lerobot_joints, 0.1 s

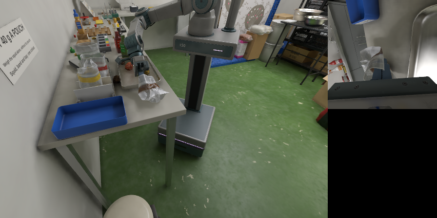R joints 94 105 76 117 93 -36 61, 529 -128 863, 58 53 -61, -45 -42 -79, 0. Torso joints 600. Base. Camera 1029 191 1236, -69 -30 -66, -40 92 0
{"j1.pos": 94.0, "j2.pos": 104.8, "j3.pos": 76.0, "j4.pos": 117.2, "j5.pos": 93.2, "j6.pos": -36.0, "j7.pos": 60.5, "grip.pos": 0, "t1.pos": 600.2, "forward.pos": 0.0, "left.pos": 0.0, "turn_left.pos": 0.0}

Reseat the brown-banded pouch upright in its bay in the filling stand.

{"j1.pos": 93.7, "j2.pos": 103.1, "j3.pos": 75.2, "j4.pos": 117.3, "j5.pos": 94.4, "j6.pos": -34.4, "j7.pos": 60.5, "grip.pos": 17, "t1.pos": 599.7, "forward.pos": 0.2, "left.pos": 0.0, "turn_left.pos": 0.0}
